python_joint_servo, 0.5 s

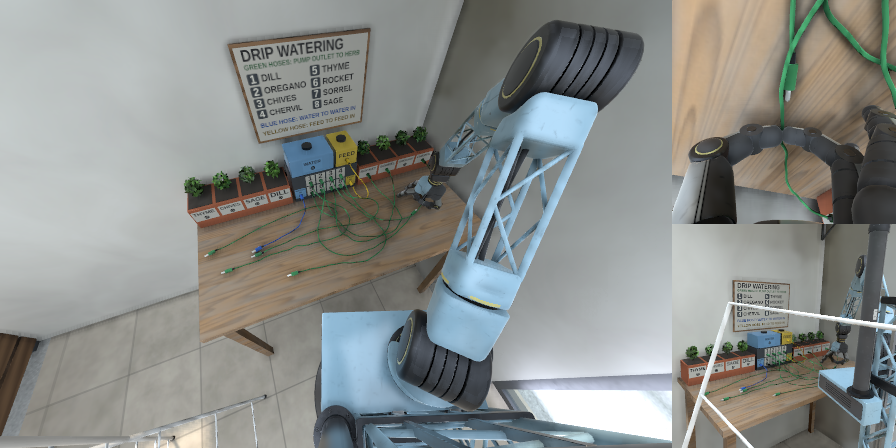R joints 25 39 7 111 -11 19 -57, 698 -219 822, 20 -6 -98, 66 74 9, 0, tips 0 -13 157, 30 106 170, 0 7 160, -30 99 175. Torso joints 463. Base. Head -2 54. Camera 14 201 1605, 59 -2 -81, -3 -100 0
arm.servo_j([0.430, 0.675, 0.120, 1.936, -0.197, 0.328, -0.999])
arm.gripper.move(0.000)
arm.move_thumb(0.000, -0.013, 0.157)
arm.move_index(0.030, 0.106, 0.170)
arm.move_middle(0.000, 0.007, 0.160)
arm.move_ring(-0.030, 0.099, 0.175)
torso.move(0.463)
base.move(0.000, 0.000, 0.000)
head.move(-0.028, 0.938)

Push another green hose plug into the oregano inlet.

arm.servo_j([0.663, 0.741, 0.363, 1.785, -0.165, 0.419, -1.258])
arm.move_thumb(0.000, -0.004, 0.152)
arm.move_index(0.030, 0.095, 0.177)
arm.move_middle(0.000, -0.009, 0.150)
arm.move_ring(-0.030, 0.097, 0.176)
